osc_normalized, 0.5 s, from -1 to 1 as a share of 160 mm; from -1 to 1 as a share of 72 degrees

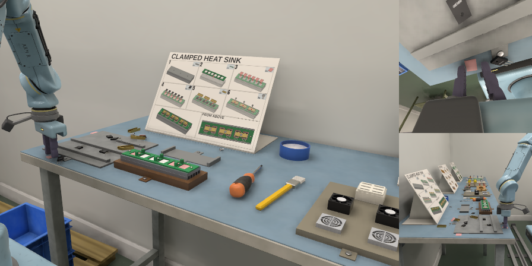R 378 200 12, 0 0 -100, -18 -98 0, 27. Base. Camera -156 -639 335, 81 52 -28, 54 -84 2

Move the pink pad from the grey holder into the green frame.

[0.004, 0.004, -0.033, 0.000, 0.000, 0.000, 0.53, 0.000, 0.000, 0.000]
